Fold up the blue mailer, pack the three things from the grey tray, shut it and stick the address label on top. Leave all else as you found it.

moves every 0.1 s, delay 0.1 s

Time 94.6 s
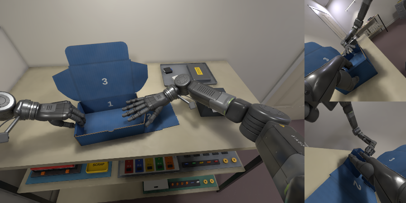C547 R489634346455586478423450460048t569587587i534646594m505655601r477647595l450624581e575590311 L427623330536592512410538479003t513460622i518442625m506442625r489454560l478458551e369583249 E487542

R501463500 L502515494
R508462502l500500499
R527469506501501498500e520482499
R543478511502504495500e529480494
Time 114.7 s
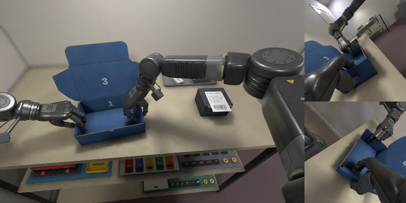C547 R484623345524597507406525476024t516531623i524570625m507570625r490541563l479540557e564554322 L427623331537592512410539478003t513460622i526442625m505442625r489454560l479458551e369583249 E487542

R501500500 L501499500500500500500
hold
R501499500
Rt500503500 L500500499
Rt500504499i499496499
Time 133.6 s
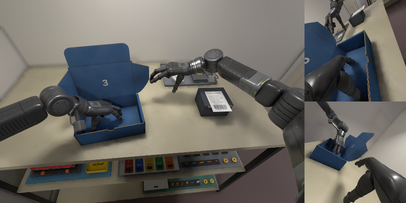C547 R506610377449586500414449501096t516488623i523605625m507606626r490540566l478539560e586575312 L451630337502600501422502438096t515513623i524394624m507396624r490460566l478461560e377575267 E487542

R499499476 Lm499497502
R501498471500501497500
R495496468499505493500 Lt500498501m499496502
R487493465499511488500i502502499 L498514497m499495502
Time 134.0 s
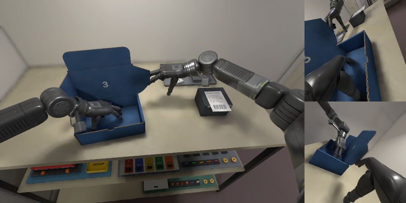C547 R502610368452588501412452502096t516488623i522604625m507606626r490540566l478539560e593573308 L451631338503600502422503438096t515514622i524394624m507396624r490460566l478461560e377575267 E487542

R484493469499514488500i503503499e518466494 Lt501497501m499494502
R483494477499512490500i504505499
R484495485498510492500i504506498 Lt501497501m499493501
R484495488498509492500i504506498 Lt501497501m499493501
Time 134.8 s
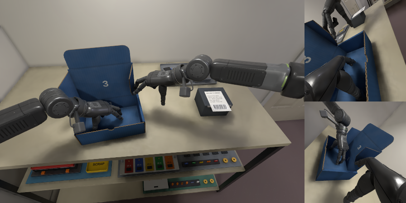C547 R493607355475596509409473531096t515488623i525604625m507606626r490540566l478539560e595554310 L451631338503600503422504438096t515512623i524394624m507396626r490460566l478461560e377576267 E487542

R487498497499510497500i501505498 Lm499491500
R488498498499510497500
R503497497499505498500i500503499e501489498 L499499498m499490499
R525495493499498498500 L499476498t502498501m499492499
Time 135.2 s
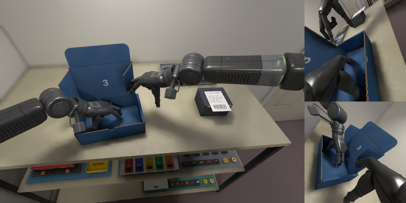C547 R488606352480598510413478544096t515488623i525606624m506605626r490540566l478539560e591547312 L451631338503600503422504438096t515512623i524394624m506392626r490460566l478461560e377575267 E487542

R532490477499489497500i499503499 L499452499m499497499
R522485453498481494500i499500500 L498437498t500501499m500505500e495470502
R509486452498482494500i499497501 L486444488501500499500t499502499m501507500e487473489
R502492472499489496500i499497501 L469458479502499497500
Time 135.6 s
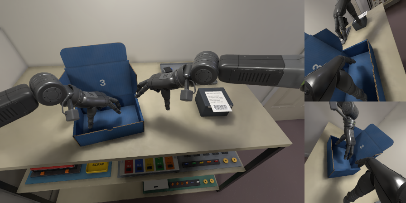C547 R498602339484599505406484530096t515488623i525609623m507606626r490540566l478539560e600544303 L450612336501600500422501438096t516510624i524394624m505389625r490460566l478461560e374565265 E487542

Ri499498501 L454475471503498496500m501503500
L448486468503497495500
L448491466504497495500
L448492466504497495500
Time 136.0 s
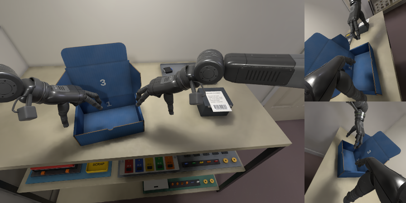C547 R498601336486599504404486524096t515488623i524606624m507606626r490540566l478539560e601544303 L433603325507600505424508436096t515512623i524394624m507393625r490460566l478461560e362563244 E487542

L462494473503498496500
L480497486
hold
hold
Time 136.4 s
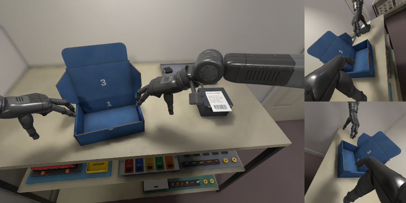C547 R498601336486599504404486524096t515488623i524606624m507606626r490540566l478539560e601545304 L420601317511599509426514434096t515512623i524394624m507393625r490460566l478461560e359562231 E487542

hold
hold
hold
R501499498 L501498498
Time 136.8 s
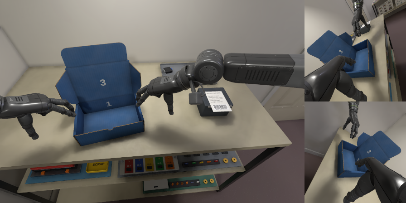C547 R498601336486599503404486524096t515488623i524606624m507606626r490540566l478539560e601545304 L420601317511599508426514434096t515512623i524394624m507393625r490460566l478461560e359562231 E487542

L501498496
R502499498 L500498496
R501499498
hold
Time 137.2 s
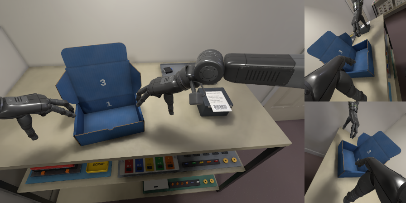C547 R499601336486599503404486524096t515488623i524606624m507606626r490540566l478539560e601545303 L420601316511599508426514434096t515512623i524394624m507393625r490460566l478461560e359562230 E487542

hold
hold
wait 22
B500499501
B499494509
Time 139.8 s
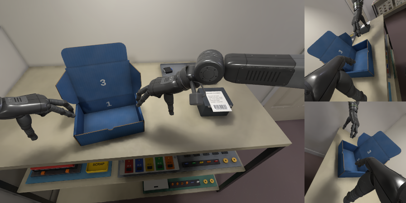C547 R499601336486599503404486524096t515488623i524606624m507606626r490540566l478539560e601545303 L420601316511599508426514434096t515512623i524394624m507393625r490460566l478461560e359562230 E487542

B498485522
B497475537
B496467549
B495460560
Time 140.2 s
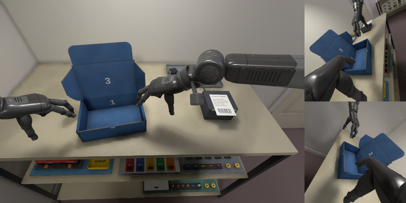C547 R499601336487599504404486524096t515488623i524606624m507606626r490540566l478539560e602545301 L420601316511599508426514434096t515512623i524394624m507393625r490460566l478461560e359562233 E487542

B495454567
B496451572
B496451574
B496452572
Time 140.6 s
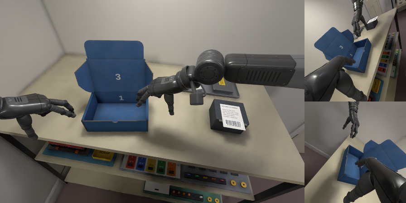C547 R499601336486599504404486524096t515488623i524606624m507606626r490540566l478539560e601545301 L420601317511599508426514434096t515512623i524394624m507393625r490460566l478461560e357562235 E487542

B496456565
B496461558
B496469548
B497478534
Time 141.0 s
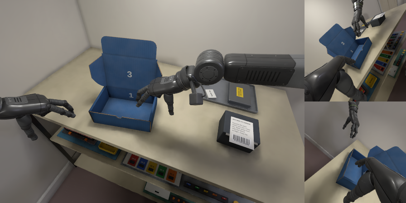C547 R498601336486599503404486524096t515488623i524606624m507606626r490540566l478539560e600545304 L419601316511599508426514434096t515512623i524394624m507393625r490460566l478461560e358562230 E487542

B498486520
hold
hold
hold
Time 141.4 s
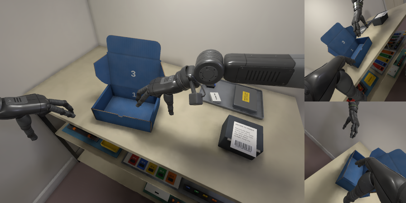C547 R498601335486599503404486524096t515488623i524606624m507606626r490540566l478539560e600544304 L419601316511599508426514434096t515512623i524394624m507393625r490460566l478461560e358562230 E487542

hold
hold
hold
hold
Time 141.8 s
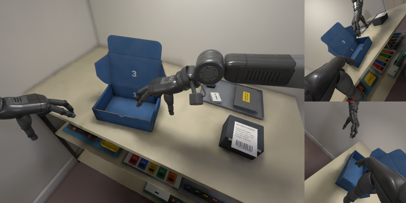C547 R498601336486599503404486524096t515488623i524606624m507606626r490540566l478539560e601545303 L420601316511599508426514434096t515512623i524394624m507393625r490460566l478461560e359562230 E487542

hold
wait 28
Rt500499499i500502499
Rt500493497i499509496m499505497r500501505l501500502
Rt498485492i498514492m499513492r498512532l500501518
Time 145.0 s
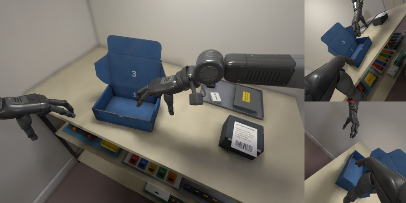C547 R499601336486599503404486524096t515485622i523609623m506607625r490540567l479539560e601545303 L420601316511599508426514434096t515512623i524394624m507393625r490460566l478461560e359562230 E487542

Rt498481487i498519486m498519487r496548548l496524542
Rt501483487i498515487m498518487r496580534l490565537
Rm499512491r498576507l490580507
Rt500496496i500505496m499506495r502545490l493558485
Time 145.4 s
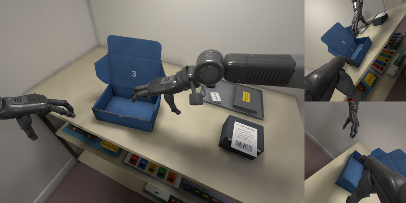C547 R499601336486599503404486524096t516465608i521628609m504628610r486613613l470597604e601545303 L420601316511599508426514434096t515512623i524394624m507393625r490460566l478461560e359562230 E487542

Rr502517492l500524484
Rt499499499i500501499r501506496l501508492
R508500497500501499500t500503503i500495504m500495504r500497503l503499502
R529501491501503497500t501509508i500489509m500489509r500490509l502492508
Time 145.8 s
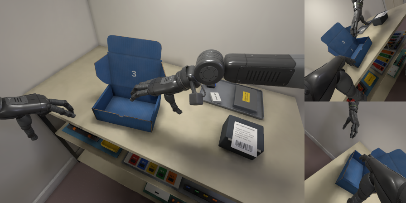C547 R499601335487599503404486524096t515464607i521630607m504630609r487630605l470622587e601545303 L420601316511599508426514434096t515512623i524394624m507393625r490460566l478461560e359562230 E487542

R550502488503505496500t501512509i500487510m500488510r500488510l502492508
R560502496503505496500t500511507i500487509m500488509r500488509l501490508
R562502509502504496500t500508504i500493504m500492505r500494504l501496504
R559501520501503497500i500495503m500494503r500494504l500495504e524507468
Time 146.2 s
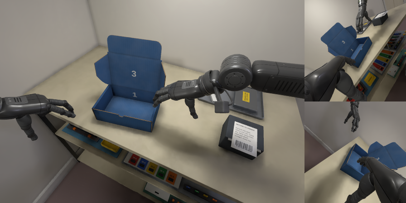C547 R521602335493599508405491530096t515477617i521614619m504615621r488615617l472610598e615549288 L420601316511599508426514434096t515512623i524394624m507393625r490460566l478461560e359562230 E487542

R557501526501502497500t500504502i500496502m500496502r500495502l500498502
R557500529501502497500t500504503i500497502r500496502
R557501528500502497500t500503502i500497501m500497501
R558501528501503497500t500494497i500501500m500500501r500501500
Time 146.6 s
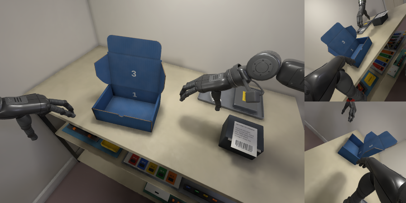C547 R545603345496600509406494533096t515483620i521610621m504611623r488611619l472608600e622551278 L420601316511599508426514434096t515512623i524394624m507393625r490460566l478461560e359562230 E487542

R557501528t500501500i500500501m500500501r500500501
R557501528501502498500t500513503i500496501m500497500r500499500
R557500529501503497500t500501501i500499501m500499500r500499500
R557500528501503497500t500499500
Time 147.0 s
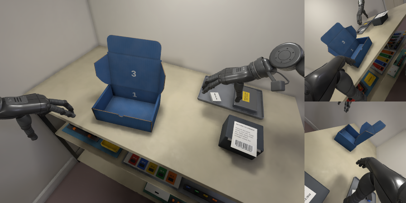C547 R568603357499600510407496537096t515488622i521608623m504609623r488610620l472608600e623553276 L420601316511599508426514434096t515512623i524394624m507393625r490460566l478461560e359562230 E487542

R556500528502502497500i500502499m500502500e497497507
R557501528502502497500e494496513
R556500528501502497500e491494516
R557501528501503497500
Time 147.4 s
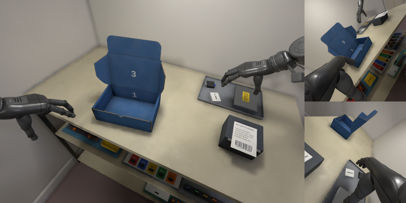C547 R591604369503599511408498539096t515483621i521610622m504610623r488610619l472608600e620552281 L420601316511599508426514434096t515512623i524394624m507393625r490460566l478461560e358562230 E487542

R553506526502503497500
R539524519
R525536511
R511526505
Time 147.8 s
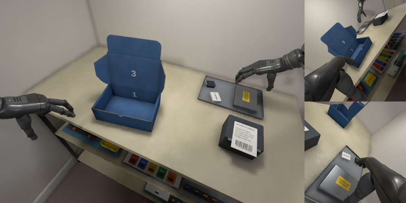C547 R608612377505599513409499541096t515483620i521610622m504610623r488610619l472608600e615554289 L420601316511599508426514434096t515512623i524394624m507393625r490460566l478461560e358562230 E487542

hold
hold
hold
hold
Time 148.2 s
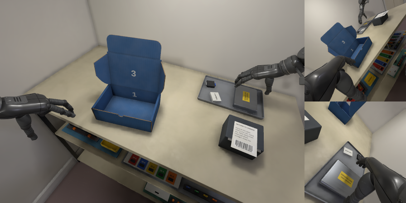C547 R609615377505599513409499541096t515483620i521610622m504610623r488611619l472608600e614555290 L420601316511599508426514434096t515512623i524394624m507393625r490460566l478461560e359562230 E487542

hold
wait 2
R499510498
R498521497
R498528497
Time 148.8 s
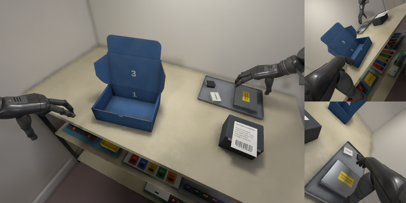C547 R609618377505599513409500541096t515483620i521610622m504610623r488611619l472608600e614557290 L420601316511599508426514434096t515512623i524394624m507393625r490460566l478461560e359562230 E487542

R499527498
R500522499
R500515499
R499506500
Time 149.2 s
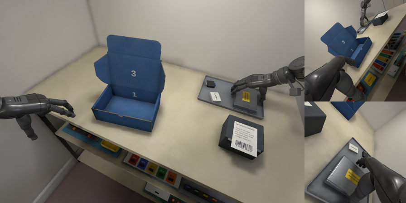C547 R609628377505599513409500542096t515483620i521610622m504610623r488611619l472608600e613561292 L420601316511599508426514434096t515512623i524394624m507393625r490460566l478461560e358562230 E487542

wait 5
R499498499
hold
hold
hold
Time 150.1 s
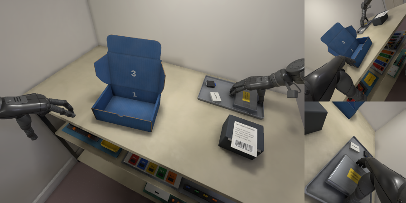C547 R608629377505599513409500542096t515483620i521610622m504610623r488610619l472608600e613561292 L420601316511599508426514434096t515512623i524394624m507393625r490460566l478461560e359562230 E487542

Rt500502501i500498501m500497501r500498501l500495503
Rt500504503i500496503m500495502r500496502l500493504
Rm500495502r500496502l500495503
Rt500505502i500496502m500496501r500496501l500499501
Rt500501500i500501500m500495500r500496500
Rm500495500r500495500l500499500
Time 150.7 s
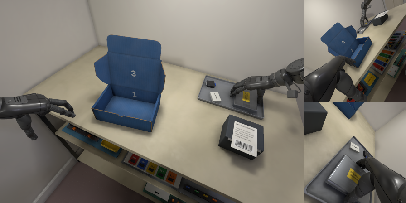C547 R608629377505599513409500542096t515486622i521608623m504604625r488605621l472603603e613561292 L420601316511599508426514434096t515512623i524394624m507393625r490460566l478461560e359562230 E487542

Ri500499500m500495500r500494500l500498501
Rt500504501i500495501m500499500r500496500l500497502
Rt500514504i500492503m500498501
Rt500523505i500489504m500495501r500497501
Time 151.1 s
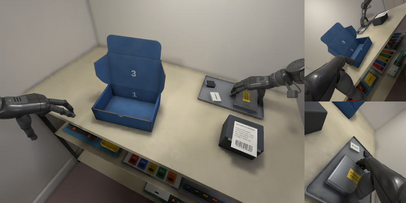C547 R608629377505599513409499542096t515486622i521605624m504601625r488601621l472601604e613561292 L420601316511599508426514434096t515512623i524394624m507393625r490460566l478461560e359562230 E487542

R500497499t500525504i500488503m500493500r500495501
R500492499t500523504m500493500r500495501
R499483500e502491497
R499462500e504481494
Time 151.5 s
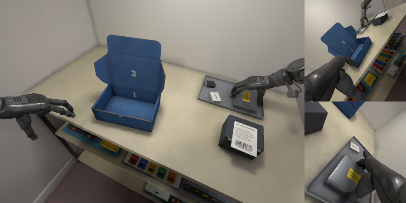C547 R609628376506599513409500541096t516489623i521604625m504601625r487601621l472599605e613560291 L420601316511599508426514434096t515512623i524394624m507393625r490460566l478461560e358562230 E487542

R496445498500501500500
R486439492500504500500
R474449486500508500500
R461467480500512500500
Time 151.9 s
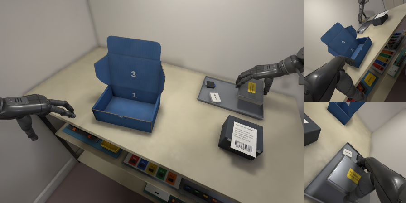C547 R605609375506599512411500545096t516489623i521603625m504601625r487601621l472599605e618552284 L420601316511599508426514434096t515512623i524394624m507393625r490460566l478461560e358562230 E487542

R450484476500514500500
R444495472500516500500t498522504i499490503
R441497471500516500500
R440497471500517501500
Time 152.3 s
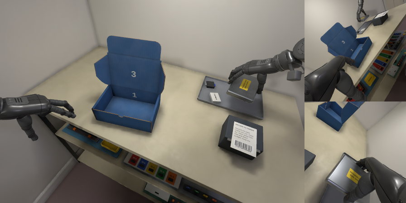C547 R589603367509599511420501559096t516489623i521604624m504601625r487601621l472599605e623553275 L420601317511599508426514434096t515512623i524394624m507393625r490460566l478461560e358562230 E487542

R440497471500517501500
R441498471500517501500
R441498471500517501500
R442498472500517501500e489489522 Le500500501
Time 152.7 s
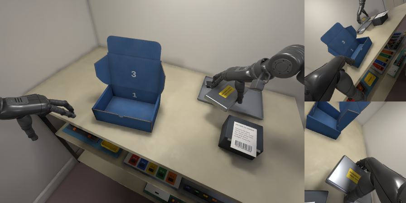C547 R562603355511599509438500578096t515489623i521605624m503601625r487601621l472599605e623553274 L420601317511599508426514434096t515512623i524394624m507393625r490460566l478461560e359562230 E487542

R442498472500516500500e484483532
R442497472500517500500
R443498472499517501500t498522503m501493500r501495501
R443498472499517501500
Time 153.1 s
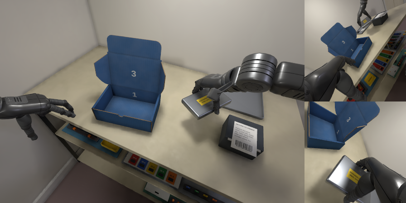C547 R542602345513599507455500589096t515489623i521605624m503601625r487601621l472598605e618548284 L420601316511599508426514434096t515512623i524394624m507393625r490460566l478461560e359562230 E487542

R442498473500517500500e444479556
R440498479500518500500e430479557
R439498488500518501500e421484550
R437499501500517501500e418490542
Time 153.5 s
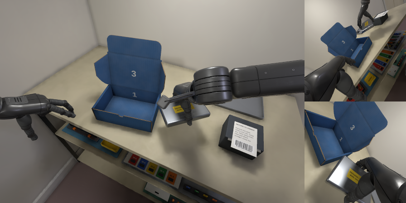C547 R516602334514599503480500598096t514490623i521605624m504601625r488601621l472598605e589539311 L420601316511599508426514434096t515512623i524394624m507393625r490460566l478461560e359562230 E487542

R438499511500516500500e420493531
R440499518500516500500 Le500501500
R441498520500516501500
R442500520500515500500e429506508
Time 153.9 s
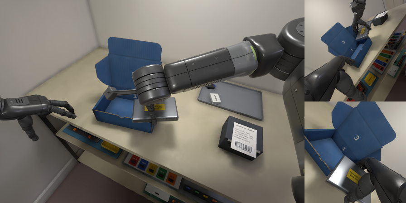C547 R491603339514599499503500600096t514490623i521605624m504601625r488601621l472598605e558539321 L420601317511599508426514434096t515512623i524394624m507393625r490460566l478461560e359563230 E487542

R443496523501515501500e431503501
R459503532501512501500e449506498
R478509541500508501500
R494507533
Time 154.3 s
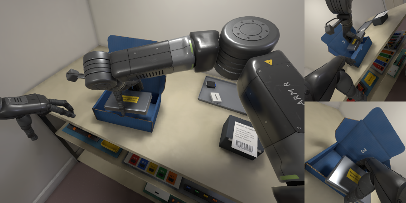C547 R472603347514599497521500598096t514490623i521605624m504601625r488601621l472598605e539540321 L420601316511599508426514434096t515512623i524394624m507393625r490460566l478461560e360562230 E487542

R501502516501501500500
R503498503
hold
hold
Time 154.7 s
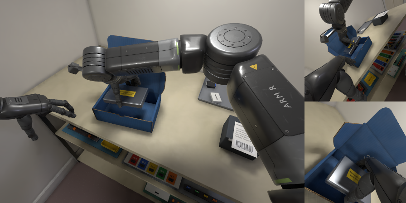C547 R470605356514599496524500597096t514490623i521605624m504601625r488601621l472598605e535542321 L420601316511599508426514434096t515512623i524394624m507393625r490460566l478461560e359562230 E487542

hold
hold
R503499501t500520504
hold
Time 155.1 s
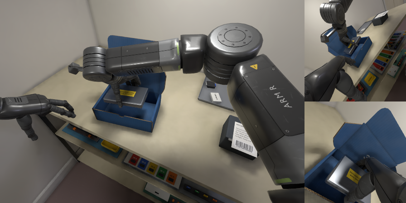C547 R470605356514599497524500597096t514490623i521605624m504601625r488601621l472598605e536542321 L420601316511599508426514434096t515512623i524394624m507393625r490460566l478461560e359562230 E487542

hold
hold
hold
hold
R502513500
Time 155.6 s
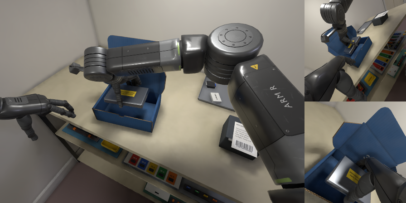C547 R471605356514599497524500597096t515489623i521605625m504601625r488601622l472598605e536543321 L420601316511599508426514434096t515512623i524394624m507393625r490460566l478461560e359562230 E487542

R502528500
R502537500
R501535501
R501535500e494518500
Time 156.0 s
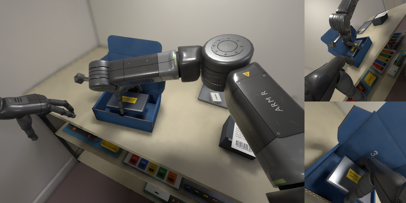C547 R471619357514599497524500597096t515489623i521605625m504601625r488601622l472598605e535550322 L420601316511599508426514434096t515512623i524394624m507393625r490460566l478461560e359562230 E487542

R501533499
R501524499
R501514500
R501504500
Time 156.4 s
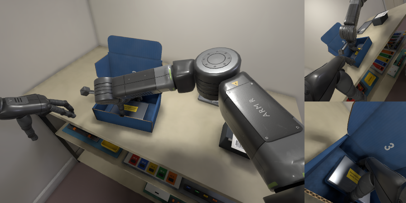C547 R471629357514599497524500597096t515489623i520605624m504601625r488601622l472598605e533556322 L420601316511599508426514434096t515512623i524394624m507393625r490460566l478461560e359562230 E487542

R501501499
hold
hold
Rt500520504i500490503m500493501
Rt500509502i500495501m500497500r500498500
